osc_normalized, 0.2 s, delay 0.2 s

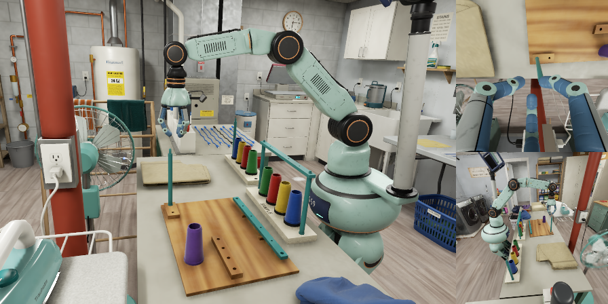R 587 -79 283, -1 0 -100, 48 88 -1, 27, tips 0 -21 146, 18 11 146, -19 11 147. Base. Camera 683 919 525, -26 -92 -29, -97 26 5

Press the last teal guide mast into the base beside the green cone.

[0.016, 0.021, -0.070, 0.000, 0.000, 0.000, 0.62, 0.000, 0.000, 0.000, 0.000, 0.000, 0.000, 0.000, 0.000, 0.000, 0.000, 0.000, 0.000]
